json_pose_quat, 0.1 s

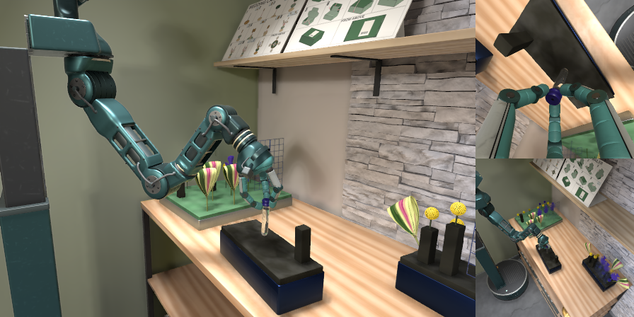R 409 -422 206, 28 -7 -96, -23 96 -14, 21, tips 0 -19 152, 16 9 152, -16 9 152. Base. Camera -81 -1057 489, 52 83 -21, 85 -53 1
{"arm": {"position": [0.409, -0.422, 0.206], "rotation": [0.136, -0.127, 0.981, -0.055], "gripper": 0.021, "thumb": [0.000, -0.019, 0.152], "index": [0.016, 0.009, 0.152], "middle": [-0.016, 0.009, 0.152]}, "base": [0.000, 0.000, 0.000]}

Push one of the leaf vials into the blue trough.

{"arm": {"position": [0.409, -0.421, 0.202], "rotation": [0.136, -0.127, 0.981, -0.056], "gripper": 0.005, "thumb": [0.000, -0.013, 0.150], "index": [0.008, 0.002, 0.148], "middle": [-0.009, 0.004, 0.149]}}
